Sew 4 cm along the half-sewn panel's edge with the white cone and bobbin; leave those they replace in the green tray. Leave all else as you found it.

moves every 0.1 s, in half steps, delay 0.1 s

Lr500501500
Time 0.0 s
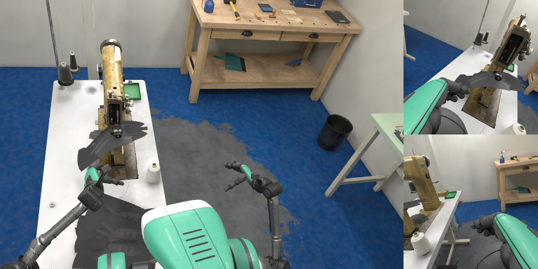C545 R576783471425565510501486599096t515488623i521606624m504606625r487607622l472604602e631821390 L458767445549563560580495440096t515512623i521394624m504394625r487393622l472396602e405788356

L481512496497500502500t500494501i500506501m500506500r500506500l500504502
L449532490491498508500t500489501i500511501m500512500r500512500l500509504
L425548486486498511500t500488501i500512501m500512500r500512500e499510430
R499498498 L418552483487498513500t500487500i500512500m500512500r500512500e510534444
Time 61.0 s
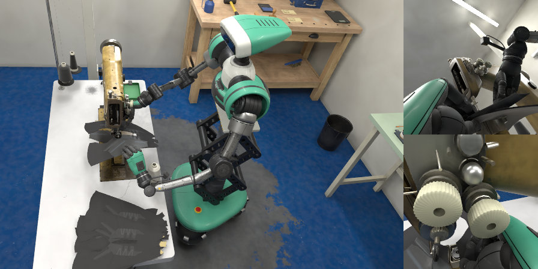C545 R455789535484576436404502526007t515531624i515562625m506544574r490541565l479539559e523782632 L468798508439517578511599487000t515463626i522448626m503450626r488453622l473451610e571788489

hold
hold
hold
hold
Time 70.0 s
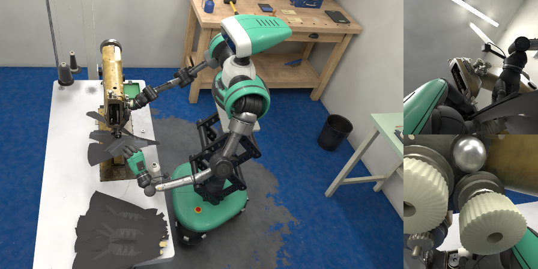C545 R449792535484575436402498521005t518533624i516562626m506543572r490540566l478540557e522781632 L468798508439517578511599487000t515463626i522448626m503450626r488453622l473451610e571788489

R496510519
R496510519t495498500
Rt495498500i499501500l500499501
Rt494498500
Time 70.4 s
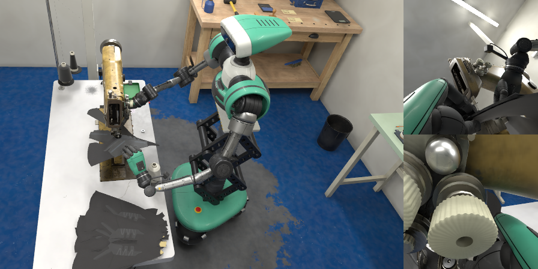C545 R449792538484575436402498521006t518532624i516561625m506543574r490540566l479540558e522781635 L468798508439517578511599487000t515463626i522448626m503450626r488453622l473451610e571788489

R499510506502500499500t493499500
Ri499502500
Rt492499500
R498506504i499502500
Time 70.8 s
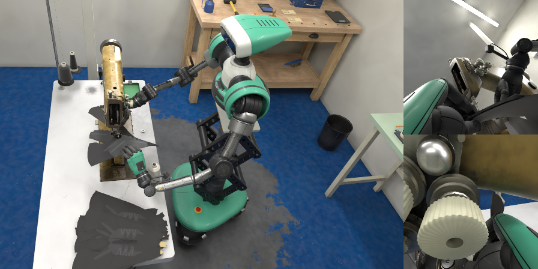C545 R449792538485575435402498521006t518531624i515561625m506543574r490540566l478539559e522781635 L468798508439517578511599487000t515463626i522448626m503450626r488453622l473451610e571788489

R498498504t491499499
R499492503
R501486502i500500501
R516484492501504497500i500499500e497498495
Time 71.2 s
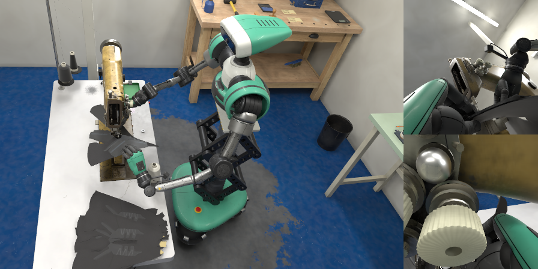C545 R449792538485575436402498521007t512531624i515563625m506544574r490540566l478539559e522781635 L468798508439517578511599487000t515463626i522448626m503450626r488453622l473451610e571788489

R541484479499510494500t502500501i500499500e503504482
R544488477499510494500t505501501
R525494487t506501501
hold
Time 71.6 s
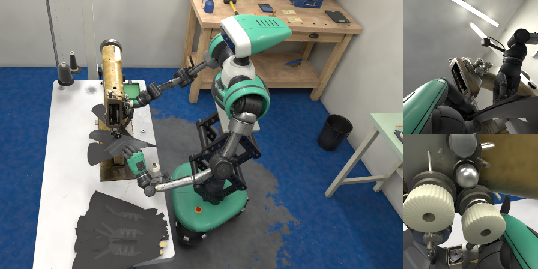C545 R454789535484575436403501526007t511531624i515562625m506544574r490540566l478539559e522782632 L468798508439517578511599487000t515463626i522448626m503450626r488453622l473451610e571788489

hold
hold
hold
hold
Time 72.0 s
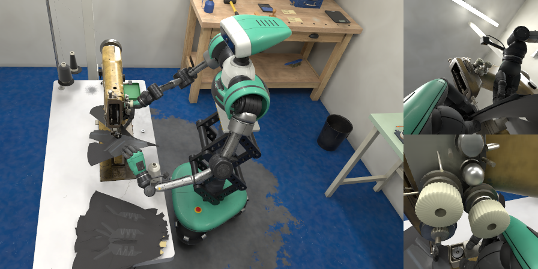C545 R455789535484576437404502526006t515531625i515562625m506544574r490540566l478539559e522782632 L468798508439517578511599487000t515463626i522448626m503450626r488453622l473451610e571788489

hold
hold
hold
hold
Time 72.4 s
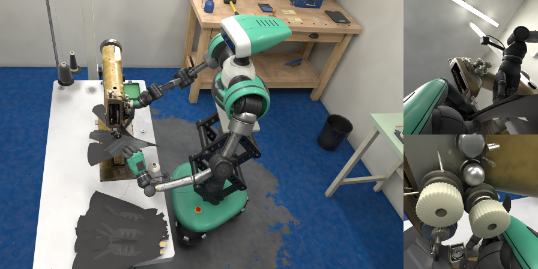C545 R455789535484576437404502526006t515531625i515562625m506544574r490540566l478539559e522782632 L468798508439517578511599487000t515463626i522448626m503450626r488453622l473451610e571788489

hold
hold
hold
hold
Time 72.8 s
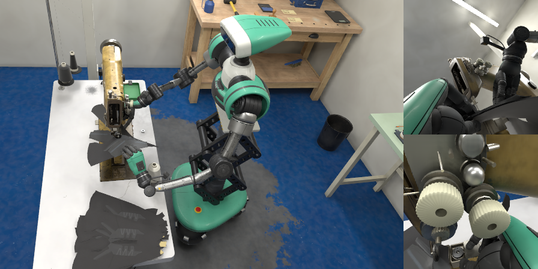C545 R455789535484576437404502526006t515531625i515562625m506544574r490540566l478539559e522782632 L468798508439517578511599487000t515463626i522448626m503450626r488453622l473451610e571788489

hold
hold
hold
R494504490500498500500t500502500i500499500
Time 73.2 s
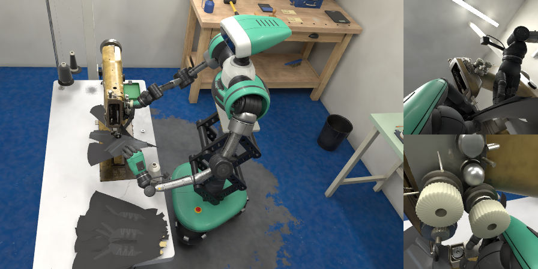C545 R455789535484576437404502526006t515531625i515562625m506544574r490540566l478539559e522782632 L468798508439517578511599487000t515463626i522448626m503450626r488453622l473451610e571788489

R486506481500494500500t500503499i500497499
R481508474500492500500t500508498i501493498m500500498r500500499l501500499
R481508477500494500500t500502500i500498500m500500501r500500501l501500500
R489510483t501506499i501495499m500500499r500500499l500500499
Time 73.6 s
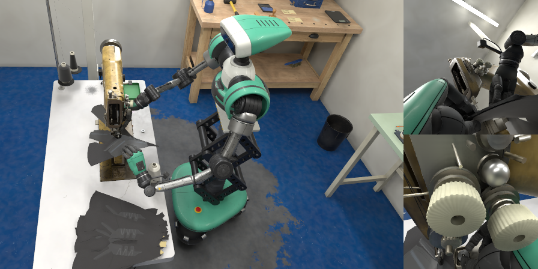C545 R452790531487576436403502523000t515536623i516557624m506544573r490540565l479539559e521780630 L468798508439517578511599487000t515463626i522448626m503450626r488453622l473451610e571788489

R495510492500498500500t501509497i501492497m500500497r500500497l500500498
R498508497t500498501i500502501m500500501r500500501l500500501
Ri499505502m500500502r500500501
Rm500500502
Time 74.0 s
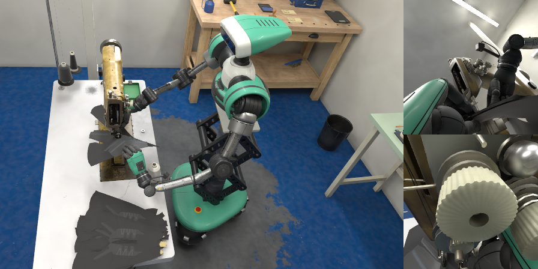C545 R451792529488576436402502521000t516539623i516556624m506543573r490540565l479539558e521780627 L468798508439517578511599487000t515463626i522448626m503450626r488453622l473451610e571788489

hold
Rt500499500
R499502503
R499504503
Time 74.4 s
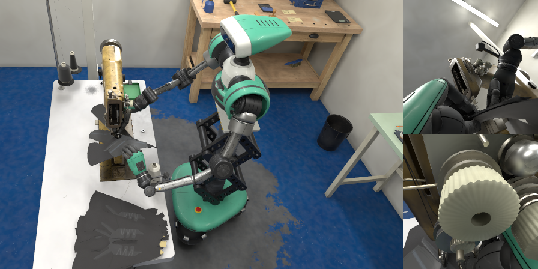C545 R451792529487576436402502521001t515535625i516559625m506544574r490540566l479539560e521780627 L468798508439517578511599487000t515463626i522448626m503450626r488453622l473451610e571788489

R499508503
R501510502
R501508502
hold
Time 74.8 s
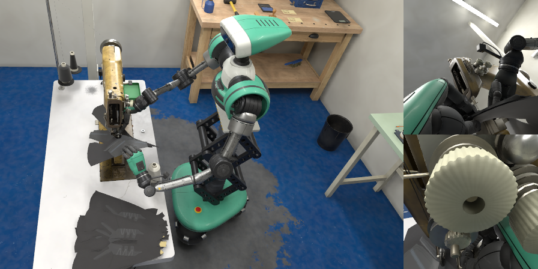C545 R451794530487576436402502521001t516535624i516559625m506544574r490540566l479539560e521780628 L468798508439517578511599487000t515463626i522448626m503450626r488453622l473451610e571788489

Rt499499500
hold
Rt498498500
Rt498501500i500497500
Rt499505499i501494499
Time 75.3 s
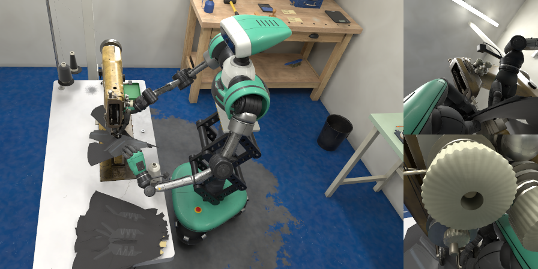C545 R451794530487576436402502521000t516536624i516559625m506544574r490540566l479539560e521780628 L468798508439517578511599487000t515463626i522448626m503450626r488453622l473451610e571788489

Rt500512496i502487495m500500497r500500497l500500498
Rt502519493i504481492l501500497
Rt501513496i502486495m500500497r500500497
Rm500500497r500500497l501501497
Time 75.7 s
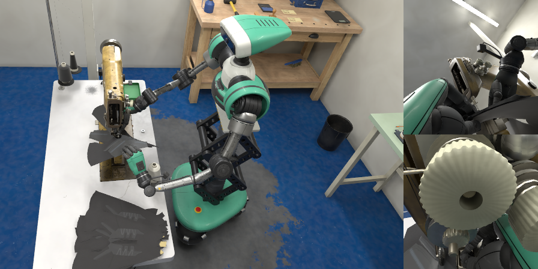C545 R451794530487576436402502521000t516538624i518556625m506544572r490540564l479539558e521780628 L468798508439517578511599487000t515463626i522448626m503450626r488453622l473451610e571788489

Rt501514495i498485494m500500497r500500497
Rt501512496i501486495m500500497r500500497l500500498
Rt501509497i502489496m500500497r500500497l500500498
Rt501507498i502492497m500500497l500500498
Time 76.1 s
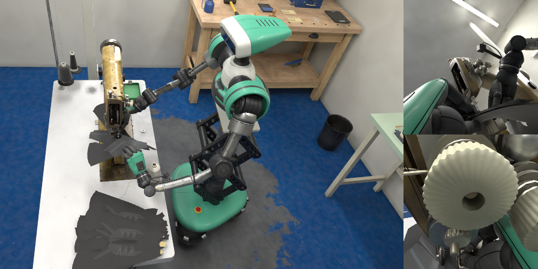C545 R451794530487576436402502521000t515539624i516557626m506544568r490540560l479540555e521780628 L468798508439517578511599487000t515463626i522448626m503450626r488453622l473451610e571788489

Rt501505499i501493498m500500497r500501498l500501498
Rt500504499i500495498m500500499r500502500l500501499
R500498500t500503499i500496499m500500501l500500501
R500494500t500502499m500500503r500501502l500499502
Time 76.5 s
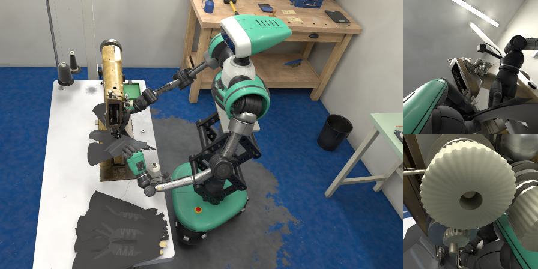C545 R451794530487576436402502521000t515539624i516557626m506544565r490541558l479541553e521780628 L468798508439517578511599487000t515463626i522448626m503450626r488453622l473451610e571788489

R500490500i501496499m500500504r500500503l500499503
R500484500t500501500i501497499r500499503
R500484500i500498499m500500503r500499503l501500502
R502486499l501500502
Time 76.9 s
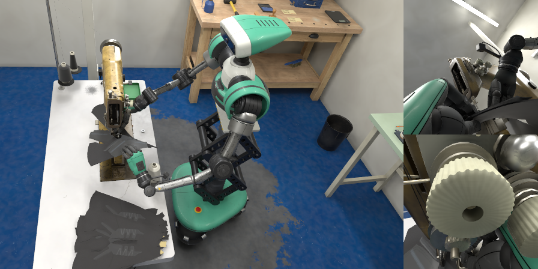C545 R451792530488576436402502521000t515538624i516556626m506544569r490541561l478540555e521780628 L468798508439517578511599487000t515463626i522448626m503450626r488453622l473451610e571788489

R504488502m500500502r500500502
R510488512498502501500
R516492521498506501500m500500501l500500501
R519494526500508500500m500500501
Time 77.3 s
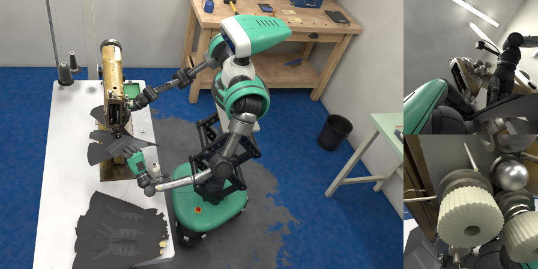C545 R452790531487575436402502522000t515538625i516556625m506544571r491541564l479540557e521780628 L468798508439517578511599487000t515463626i522448626m503450626r488453622l473451610e571788489

R519494523500506500500
R511496514500504500500
Rt500501500r500500501
R500500500i500499500
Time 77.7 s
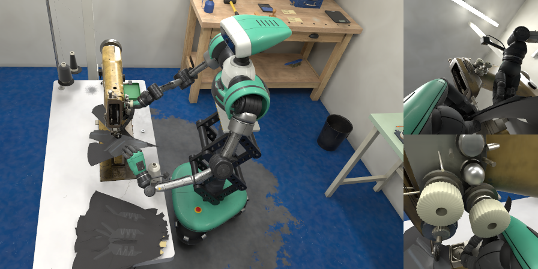C545 R455789535484575436403502526000t515538625i516556625m506544572r491541564l479540558e523782632 L468798508439517578511599487000t515463626i522448626m503450626r488453622l473451610e571788489

hold
hold
Rm500500501
hold
